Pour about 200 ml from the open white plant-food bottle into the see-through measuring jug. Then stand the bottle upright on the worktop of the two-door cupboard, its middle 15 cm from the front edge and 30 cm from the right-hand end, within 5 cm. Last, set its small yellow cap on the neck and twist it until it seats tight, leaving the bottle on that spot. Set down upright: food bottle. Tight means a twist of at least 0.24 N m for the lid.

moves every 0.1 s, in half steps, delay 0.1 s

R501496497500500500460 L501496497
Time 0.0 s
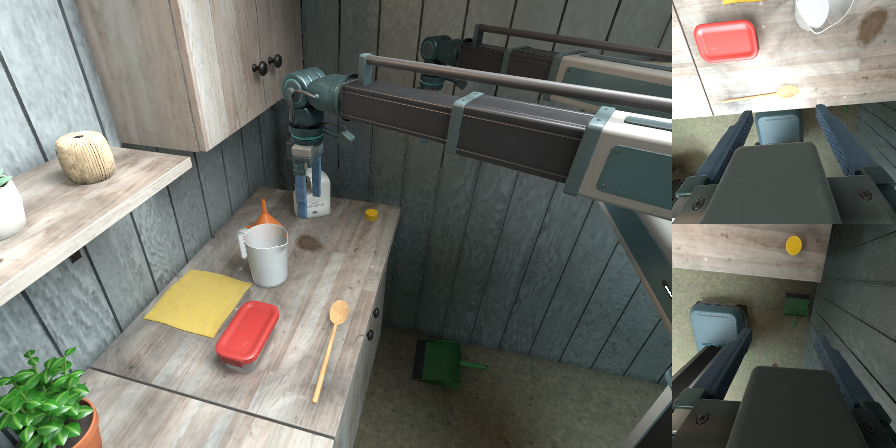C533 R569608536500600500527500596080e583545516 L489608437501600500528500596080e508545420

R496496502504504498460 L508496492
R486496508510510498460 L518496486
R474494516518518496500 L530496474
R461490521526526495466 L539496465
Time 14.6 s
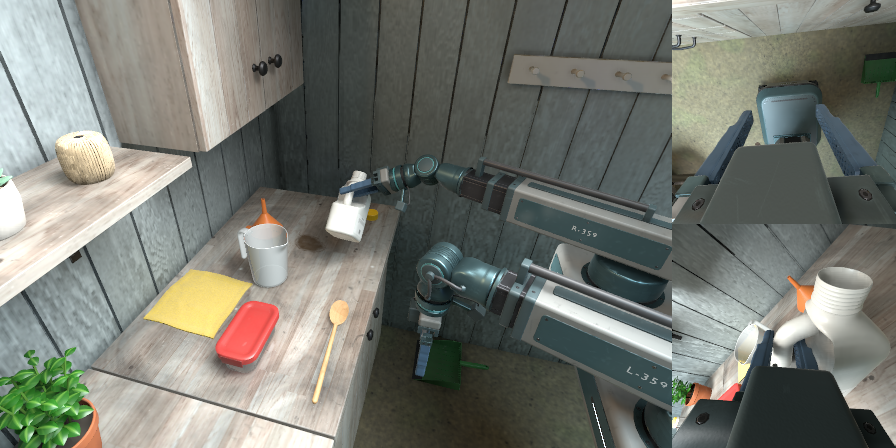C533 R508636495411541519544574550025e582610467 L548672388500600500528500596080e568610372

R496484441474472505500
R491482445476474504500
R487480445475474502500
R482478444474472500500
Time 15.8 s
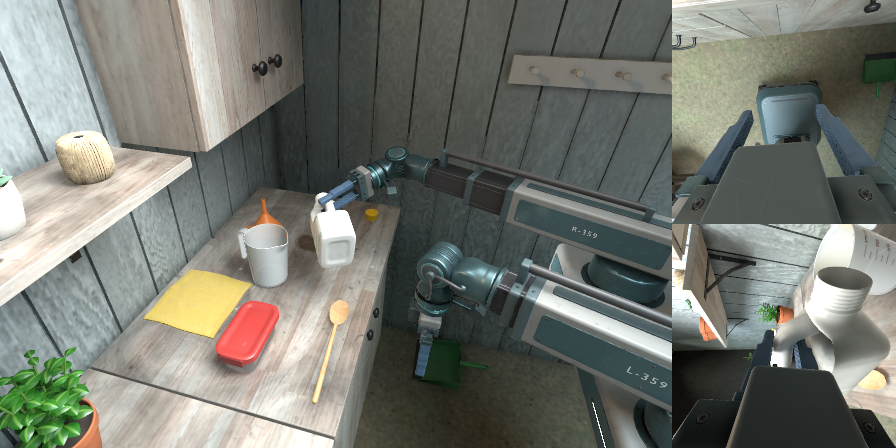C533 R491627460421526445519596519025e560610480 L548672388500600500528500596080e568610372

R424492431499466498500
R431492443499472498500
R445492454501478497500
R458494468502484499500
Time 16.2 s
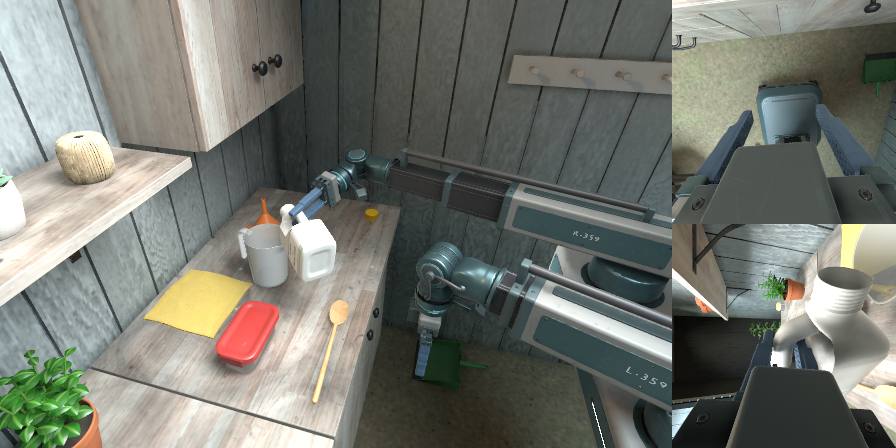C533 R475626446437526427514597522025e536610479 L548672388500600500528500596080e568610372

R471492478501490497500
R486492489499496498500
hold
R504492498
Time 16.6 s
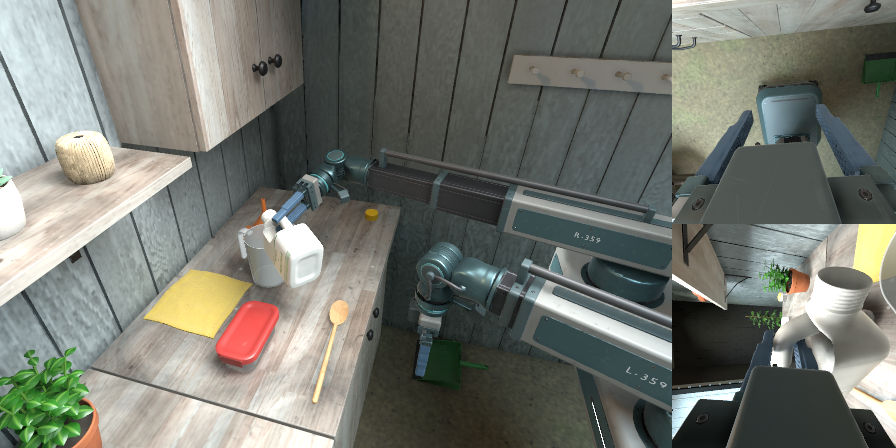C533 R468627441444526422513596523025e525610478 L548672388500600500528500596080e568610372

hold
hold
R502492499497500499500
hold
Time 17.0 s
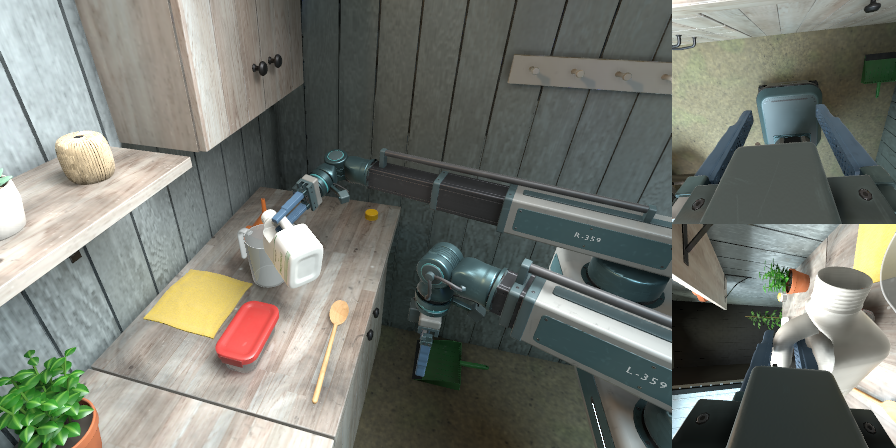C533 R468626441443526422513596523025e525610478 L548672388500600500528500596080e568610372

hold
hold
hold
hold
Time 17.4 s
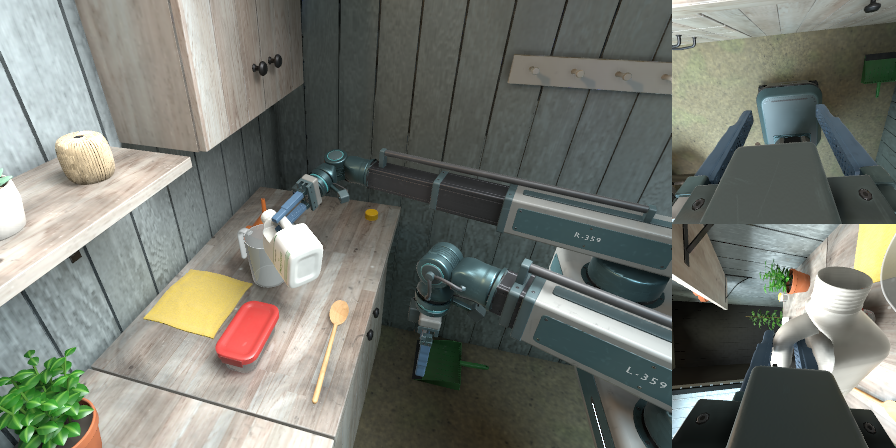C533 R468626441443526422513597523025e525610478 L548672388500600500528500596080e568610372

hold
hold
hold
hold
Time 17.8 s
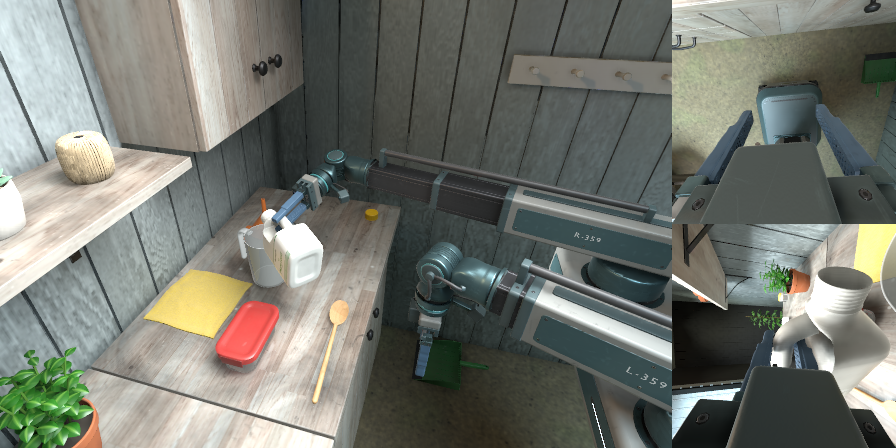C533 R468626441443526422513597523025e525610478 L548672388500600500528500596080e568610372

hold
hold
hold
hold
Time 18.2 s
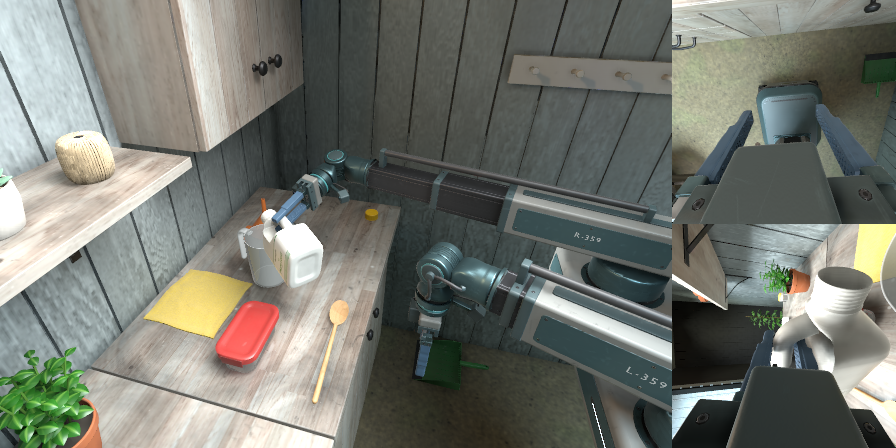C533 R468626441443526422513597523025e525610478 L548672388500600500528500596080e568610372

hold
hold
hold
hold
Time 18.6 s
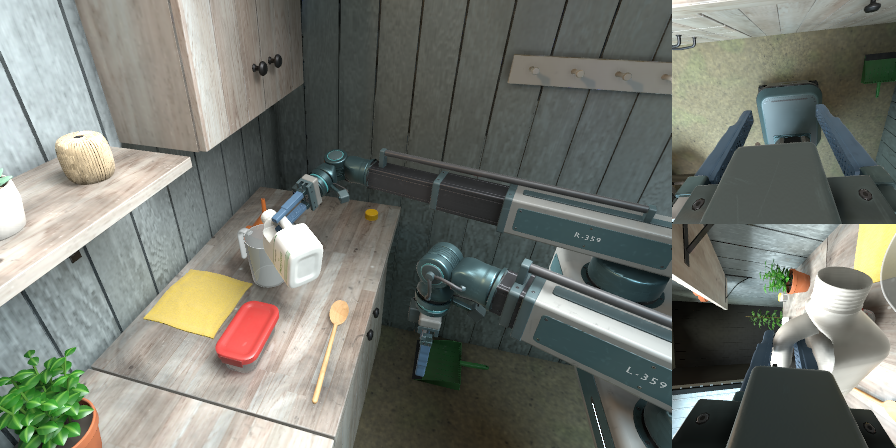C533 R468626441443526422513597523025e525610478 L548672388500600500528500596080e568610372

R502490499495500498500
R501486502491500495500
R500482504486500493500
R499478507483500490500
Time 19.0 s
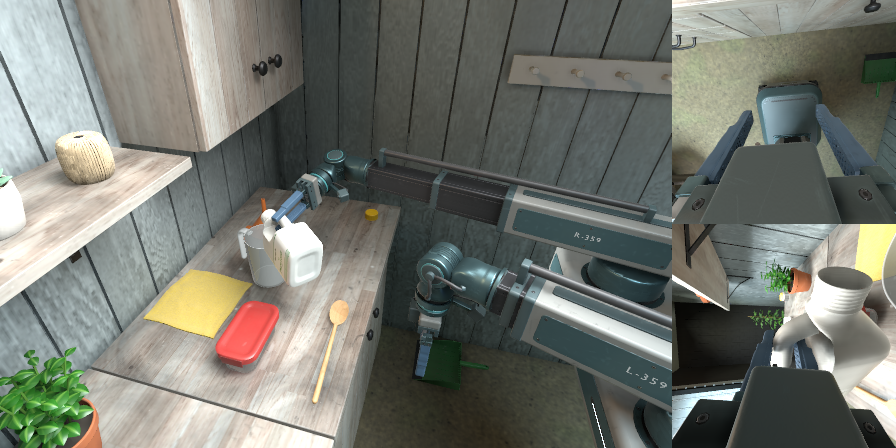C533 R468626441444525421514597520025e524610479 L548672388500600500528500596080e568610372

R497478508482500488500
R495476509482500488500
R495476509482500488500
R497476508483500490500
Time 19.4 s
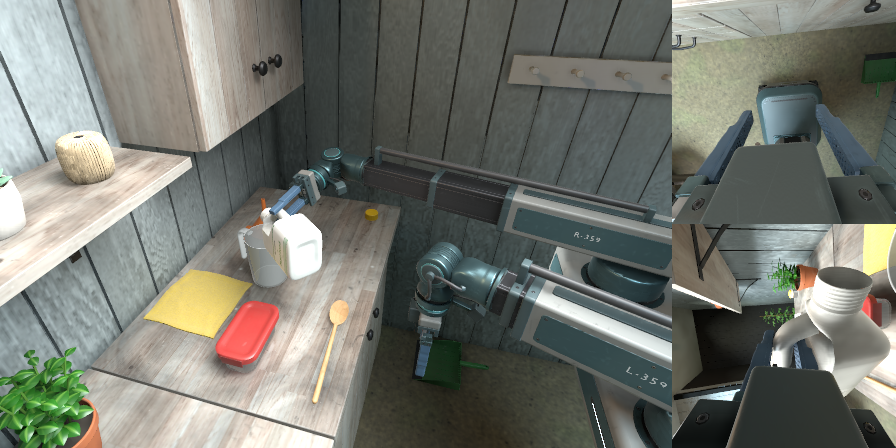C533 R466622443446519418522597508025e522610482 L548672388500600500528500596080e568610372

R498478505485500491500
R497482503489500494500
R499486503492500497500
R502492499
